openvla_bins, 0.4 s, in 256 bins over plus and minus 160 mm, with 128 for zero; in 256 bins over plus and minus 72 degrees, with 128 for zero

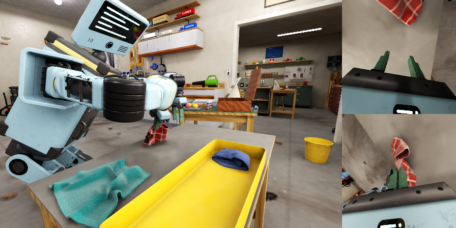R -74 62 794, -25 78 58, 46 62 -64, 2. L 38 27 904, 3 98 18, -52 -14 84, 51. Base. Camera 302, -2 -98 -18

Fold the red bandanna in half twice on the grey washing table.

150 167 100 130 128 129 4 128 128 128 128 128 128 119 128 128 128
